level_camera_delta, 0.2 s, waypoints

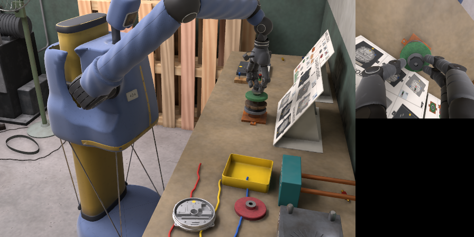R 351 655 1544, 0 100 0, -32 0 95, 42, tips 0 -33 176, 15 32 178, -15 32 178. Base. Camera 820, 0 47 88, 100 1 0

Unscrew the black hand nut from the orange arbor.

R499500500500548500501t500500500i500500500m500501500 B500500500
